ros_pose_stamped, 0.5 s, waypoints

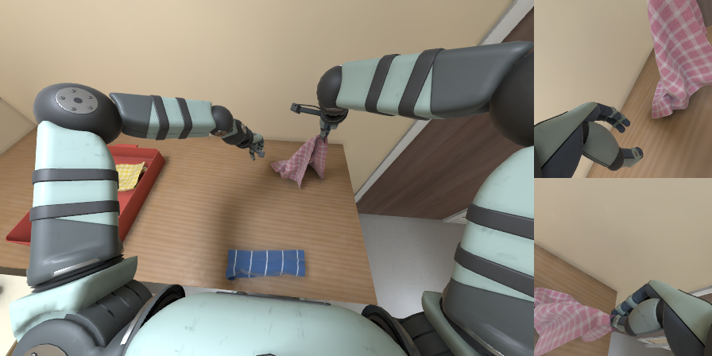R 576 -132 254, 0 0 -100, 91 -41 0, 0, tips 10 31 105, 16 40 105, 4 41 105, -8 36 47. L 583 87 136, 0 -1 -100, -94 33 0, 35, tips 13 -15 104, 20 -63 105, 5 -63 105, -8 -34 55. Base. Head 5 55. Camera 128 7 637, 57 5 -82, 9 -100 0
right_pose: {position: {x: 0.5760, y: -0.1324, z: 0.2544}, orientation: {x: -0.839, y: -0.544, z: 0.001, w: 0.001}}
right_gripper: {position: 0.0000}
right_thumb: {thumb_x: 0.0105, thumb_y: 0.0310, thumb_z: 0.1049}
right_index: {index_x: 0.0163, index_y: 0.0401, index_z: 0.1047}
right_middle: {middle_x: 0.0038, middle_y: 0.0407, middle_z: 0.1050}
right_ring: {ring_x: -0.0084, ring_y: 0.0361, ring_z: 0.0465}
left_pose: {position: {x: 0.5832, y: 0.0866, z: 0.1357}, orientation: {x: 0.579, y: -0.816, z: 0.003, w: 0.002}}
left_gripper: {position: 0.0345}
left_thumb: {thumb_x: 0.0126, thumb_y: -0.0155, thumb_z: 0.1043}
left_index: {index_x: 0.0200, index_y: -0.0627, index_z: 0.1054}
left_middle: {middle_x: 0.0054, middle_y: -0.0626, middle_z: 0.1050}
left_ring: {ring_x: -0.0081, ring_y: -0.0340, ring_z: 0.0551}
base: {forward: 0.0000, left: 0.0000, turn_left: 0.000}
head: {pan: 0.088, tilt: 0.961}

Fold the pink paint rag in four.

right_pose: {position: {x: 0.5669, y: -0.1247, z: 0.2959}, orientation: {x: -0.804, y: -0.595, z: 0.002, w: 0.001}}
right_thumb: {thumb_x: 0.0150, thumb_y: 0.0544, thumb_z: 0.0951}
right_index: {index_x: 0.0163, index_y: 0.0293, index_z: 0.1001}
right_middle: {middle_x: 0.0043, middle_y: 0.0309, middle_z: 0.0994}
right_ring: {ring_x: -0.0084, ring_y: 0.0362, ring_z: 0.0465}
left_pose: {position: {x: 0.5786, y: 0.0940, z: 0.1408}, orientation: {x: 0.545, y: -0.839, z: 0.002, w: -0.001}}
left_thumb: {thumb_x: 0.0122, thumb_y: -0.0146, thumb_z: 0.1042}
left_index: {index_x: 0.0199, index_y: -0.0630, index_z: 0.1050}
left_middle: {middle_x: 0.0050, middle_y: -0.0632, middle_z: 0.1049}
left_ring: {ring_x: -0.0081, ring_y: -0.0340, ring_z: 0.0552}
base: {forward: -0.0001, left: 0.0000, turn_left: 0.000}
